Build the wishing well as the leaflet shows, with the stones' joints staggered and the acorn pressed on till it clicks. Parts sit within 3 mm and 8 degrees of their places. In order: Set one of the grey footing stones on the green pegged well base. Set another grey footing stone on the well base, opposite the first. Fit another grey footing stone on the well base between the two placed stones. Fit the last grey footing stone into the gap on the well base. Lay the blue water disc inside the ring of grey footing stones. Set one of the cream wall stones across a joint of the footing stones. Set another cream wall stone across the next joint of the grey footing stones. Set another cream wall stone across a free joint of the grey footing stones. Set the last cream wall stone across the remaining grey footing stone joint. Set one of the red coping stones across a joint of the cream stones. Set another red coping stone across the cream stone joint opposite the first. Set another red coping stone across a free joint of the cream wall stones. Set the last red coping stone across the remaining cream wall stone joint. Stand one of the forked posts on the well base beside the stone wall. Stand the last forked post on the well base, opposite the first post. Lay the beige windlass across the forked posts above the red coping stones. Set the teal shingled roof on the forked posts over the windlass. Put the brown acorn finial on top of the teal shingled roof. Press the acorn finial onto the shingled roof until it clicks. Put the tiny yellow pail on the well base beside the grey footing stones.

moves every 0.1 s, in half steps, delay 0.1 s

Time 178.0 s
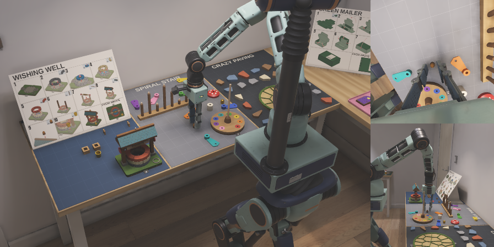C538 R510780610500600500451501587030e576653619

R500510500
Re502508506
hold
hold
hold
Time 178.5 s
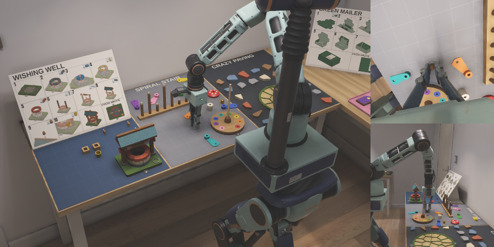C538 R510782610500600500451500587014e576655620

hold
hold
R500490500
R500474500
R496452495
R489436488
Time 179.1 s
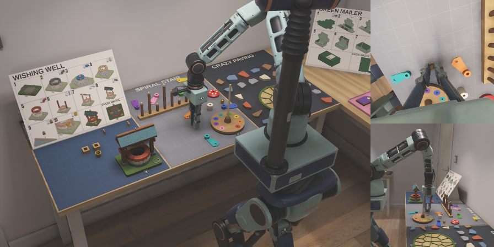C538 R510780610500600500450499587014e577654619

R470428470499500498500
R450430452
R440436442e463482477
R436438437e462486478
R438442439e461488477
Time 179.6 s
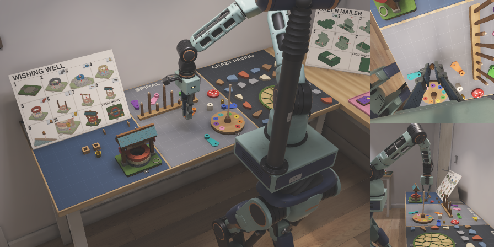C538 R500762601500600500451500587014e574645612

R436440437e457488475
R439440438e457488475
R440440440e455490473
R436446437e450496472
R433452435e443502470
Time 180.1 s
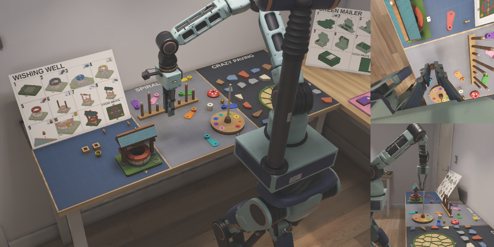C538 R483745585500600500451500587014e562642605

R430464432e435508469
R429474431e432512468
R428478429e429516465
R434482434e437518465
R448500449
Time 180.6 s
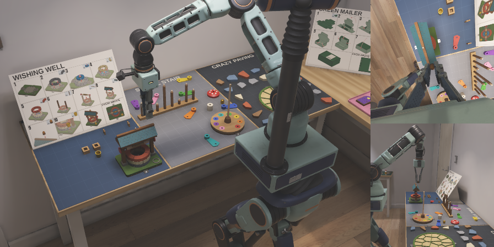C538 R464735567501600500451500587014e543645596

R462520466
R480526483
R494520495
R500512500
hold
